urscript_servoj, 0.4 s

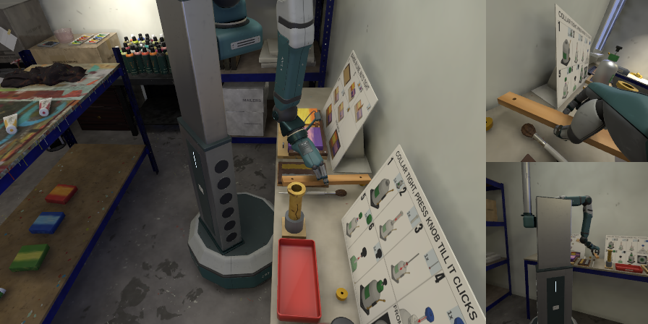R joints 91 74 114 -58 33, 83 -490 92, 32 -29 -90, -45 -89 13, 14, tips 15 27 124, 15 67 125, 7 45 63. Torso joints 898. Base. Camera -454 -963 735, 37 68 -64, 85 -52 -6
servoj([1.5874, 1.3002, 1.9809, -1.0097, 0.5719])
rq_move(217)
set_thumb([0.015, 0.027, 0.124])
set_index([0.015, 0.067, 0.125])
set_middle([0.007, 0.045, 0.063])
set_torso([0.898])
set_base([0.000, 0.000, 0.0000])

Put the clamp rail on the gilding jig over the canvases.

servoj([1.5511, 1.2595, 2.0737, -1.0620, 0.5753])
rq_move(255)
set_thumb([0.016, 0.043, 0.120])
set_index([0.017, 0.052, 0.121])
